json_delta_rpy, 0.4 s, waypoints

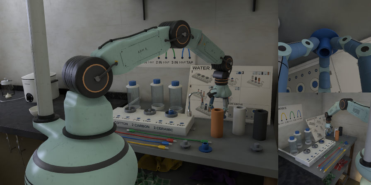R 667 -88 62, 1 0 -100, 60 80 0, 20, tips 0 -18 146, 15 9 146, -16 9 146. Base. Camera -372 -605 495, 66 70 -27, 71 -70 -6

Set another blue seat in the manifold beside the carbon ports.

{"arm": {"position": {"x": 9.3, "y": 62.9, "z": 76.9}, "rotation": {"roll": -0.1, "pitch": 0.0, "yaw": 6.0}, "grip": 0.04, "thumb": {"thumb_x": 0.0, "thumb_y": 12.2, "thumb_z": -5.2}, "index": {"index_x": -15.0, "index_y": -8.9, "index_z": -8.9}, "middle": {"middle_x": 15.1, "middle_y": -8.0, "middle_z": -8.2}}, "base": {"forward": -0.2, "left": -0.1, "turn_left": 0.0}}
